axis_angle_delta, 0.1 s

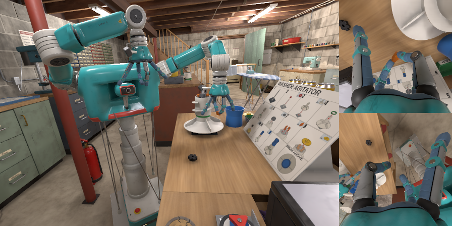R 418 38 321, 0 1 -100, -100 -9 0, 31, tips 0 -22 124, 92 0 113, 0 22 123, -95 0 110. L 472 360 156, 0 -1 -100, -98 20 0, 13, tips 0 14 122, 80 0 120, 0 -13 122, -75 0 122. Base. Camera 1003 -114 380, -88 37 -30, 41 91 -8

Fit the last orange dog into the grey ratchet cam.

right position: 0.0 0.0 0.0; index: 0.4 0.0 -0.4; middle: 0.0 0.0 0.0; ring: -0.1 0.0 -0.1
left position: -2.7 0.2 3.1; rotation: 0.00 0.02 1.00 23.5; gripper: 0.0; thumb: 0.0 -1.4 -0.8; index: 0.4 0.0 -0.3; middle: 0.0 2.0 -1.2; ring: 0.0 0.0 0.0
base: 0.0 0.0 0.0
